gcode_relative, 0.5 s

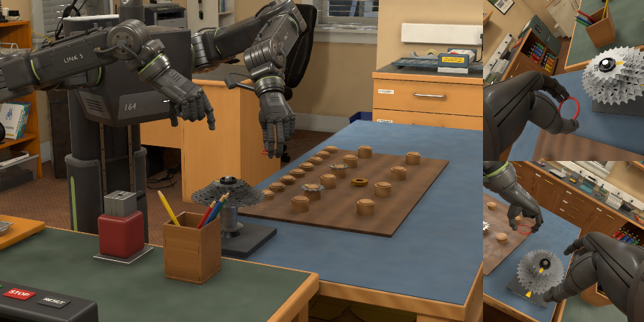R 576 -211 246, -12 27 -95, 92 39 0, 48, tips 12 -2 105, 12 80 105, 5 37 62, -8 34 55, -18 32 50. L 622 -44 173, 0 0 -100, -89 46 0, 38, tips 13 -13 105, 20 -63 106, 5 -64 106, -8 -34 54, -18 -33 49. Base. Camera 1727 -1090 557, -73 63 -26, 66 75 -1

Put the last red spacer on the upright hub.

T1 G91 G1 X-0.2 Y-0.1 Z0.1
T2 G91 G1 X-0.2 Y-0.1 Z0.1 A0.0 B0.0 C0.0 S35.5
M100 (base) 13.1 -14.0 -8.4
